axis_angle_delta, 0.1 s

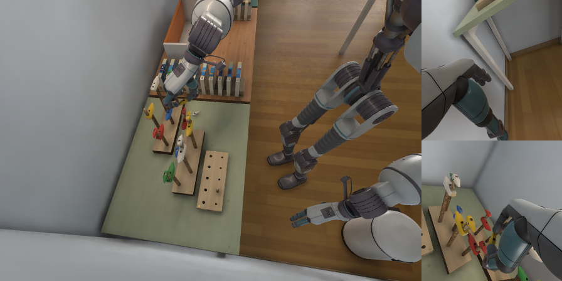R 634 -108 1006, 7 0 -100, 97 23 7, 19, tips 24 31 133, 25 85 136, 9 55 79. L 249 382 652, 0 0 -100, -100 0 0, 119, tips 21 14 152, 30 -130 154, 6 -130 154. Base. Camera 621 402 1627, -6 -46 -89, -96 28 -8

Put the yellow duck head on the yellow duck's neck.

right position: 5.6 -0.4 1.8; rotation: 0.10 -0.06 0.99 19.1; gripper: 0.3; thumb: 0.0 0.4 -0.1; index: 0.1 -0.6 -0.3; middle: 0.0 0.0 0.0
left position: 0.0 0.0 0.0; thumb: 0.0 0.0 0.0; index: 0.0 0.0 0.0; middle: 0.0 0.0 0.0
base: 0.0 0.0 0.0
